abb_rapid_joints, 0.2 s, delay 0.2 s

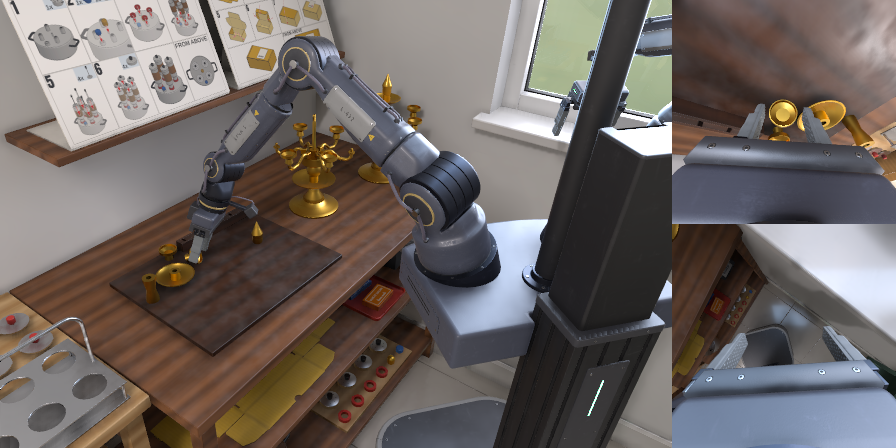R joints -9 -17 -5 130 -30 56 26, 307 -271 304, 25 -5 -97, -17 -99 0, 110. L joints 27 49 -34 84 -9 24 30, 377 632 44, -3 34 -94, -92 37 16, 54. Torso joints 540. Base. Camera -704 604 799, 81 -23 -54, -25 -97 3
T_ROB_R: MoveAbsJ [-9.4,-16.7,-5.4,130.4,-30.2,55.8,26.2], vmax, fine, tool0;
T_ROB_R: g_MoveTo 110.0;
T_ROB_L: MoveAbsJ [27.3,48.9,-33.6,83.6,-9.1,24.2,29.8], vmax, fine, tool0;
T_ROB_L: g_MoveTo 53.7;
Set_torso [539.5];
Set_base [0.0,0.0,0.0];

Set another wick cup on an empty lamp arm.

T_ROB_R: MoveAbsJ [-9.4,-16.8,-5.3,130.4,-30.2,55.8,26.3], vmax, fine, tool0;
T_ROB_L: MoveAbsJ [28.6,50.2,-33.0,82.5,-8.8,23.5,29.5], vmax, fine, tool0;
Set_base [0.1,0.0,0.0];
